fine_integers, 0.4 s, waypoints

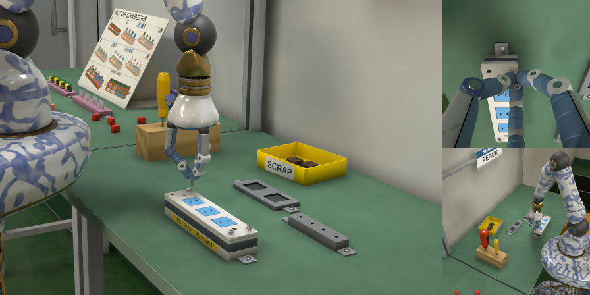R 259 -253 76, 0 0 -100, 58 -82 -1, 0, tips 0 -6 145, 7 4 145, -7 4 145. Base. Camera -674 -937 467, 80 53 -28, 56 -83 3
25858,-25313,7572,-29882,-9510,42,0,0,-645,14505,720,373,14517,-697,362,14512,0,0,0

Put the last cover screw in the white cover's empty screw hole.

22141,-23790,7176,-29871,-9506,44,0,0,54,14148,-308,-182,13882,242,-141,13971,3,4,0
